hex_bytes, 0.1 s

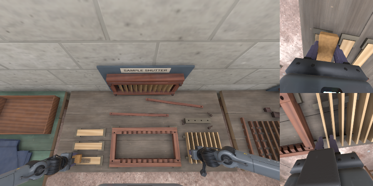R 356 854 -96, 0 100 0, 100 0 0, 23. L -457 900 -140, 0 100 0, 0 0 100, 50. Base. Head 0 69. Camera 943, 0 93 36, 100 0 0

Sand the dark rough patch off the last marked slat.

800800800800800800C0C81D7B083280080080090B800800800800800
